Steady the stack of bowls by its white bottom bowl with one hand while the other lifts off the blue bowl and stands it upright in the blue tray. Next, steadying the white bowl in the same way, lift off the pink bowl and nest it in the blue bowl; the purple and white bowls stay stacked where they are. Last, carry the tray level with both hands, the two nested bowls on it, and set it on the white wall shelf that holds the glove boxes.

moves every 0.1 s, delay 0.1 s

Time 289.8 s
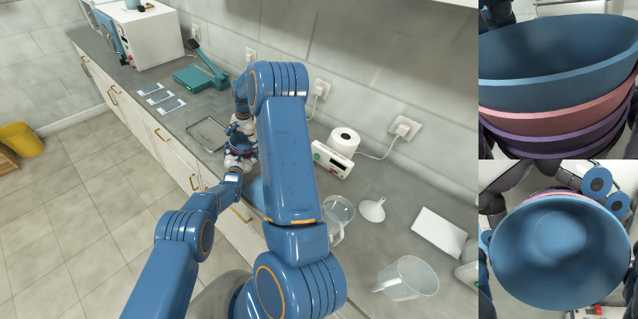C550 R503650404500600500432500574115t500428616i515570617m485570617e516556339 L502665401521513597597508478103t500563617i515434619m485440619e473609291

R501500500t500512500i500489500m500488500
Rt500507500i500490499m500489499
Rt500501501i500501500m500499501
Rt500508503i500496502m500494502
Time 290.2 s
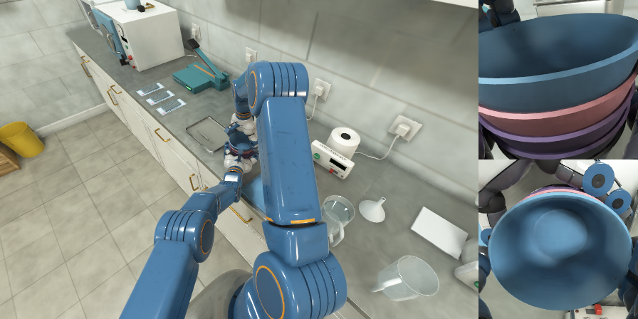C550 R503650405500600500432500574102t500435615i515560617m485560617e516556339 L502665401521513597597508478103t500563617i515435619m485440619e473609291

Rt500516504i500491503m500489503
Rt500518503i500487502m500486502
Rt500518502i500486501m500485501
R500499500
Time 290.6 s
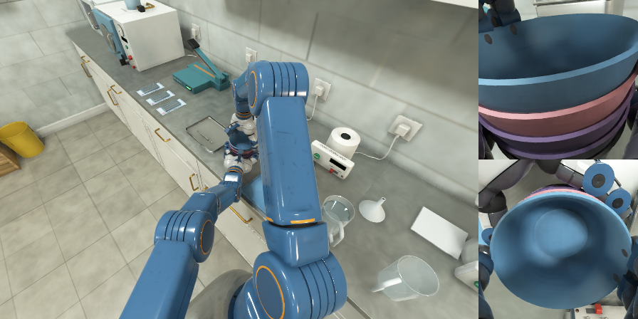C550 R503650405501600500432501574100t500437617i516560618m485560618e516556339 L502665401521513597597508478103t500563617i515435619m485439618e473609291

R500497500i499487502
R500495500
R500495500
hold
